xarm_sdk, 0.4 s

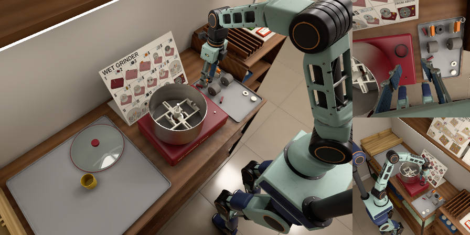R 529 -41 221, -2 0 -100, 11 -99 -1, 59. Base. Camera 158 552 926, 37 -40 -84, -69 -72 4
arm.set_servo_cartesian([529.0, -41.3, 221.4, -179.7, 1.0, 6.4])
arm.set_gripper_position(362)
base.move(0.0, 0.0, 0.0)

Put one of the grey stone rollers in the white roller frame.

arm.set_servo_cartesian([538.5, -124.8, 142.4, -179.9, 0.6, 1.4])
base.move(0.0, 0.2, 0.0)
